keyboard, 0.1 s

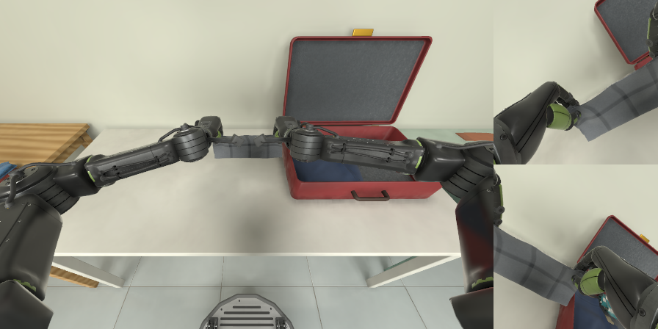R 101 374 486, -9 88 46, 0 -46 89, 0, tips 12 47 121, 17 57 125, 4 56 125, -12 54 120, -27 53 109. L -94 374 485, 8 88 46, 0 46 -89, 0, tips 14 -46 122, 20 -56 126, 3 -54 125, -13 -49 121, -28 -50 110. Base. Head 0 46. Camera 625, 0 72 69, 100 0 0

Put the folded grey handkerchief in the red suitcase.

R> d1 L> d1 B 7 -28 0.0
